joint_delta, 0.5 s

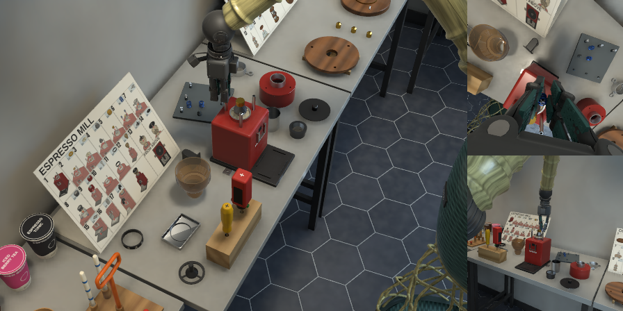R joints 138 19 13 94 -31 -49 17, 805 -286 236, 1 -1 -100, 2 -100 1, 16. Torso joints 643. Base. Camera 485 972 1452, 14 -64 -75, -98 -21 0

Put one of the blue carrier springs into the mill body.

R496499499498502502503494 B500500500
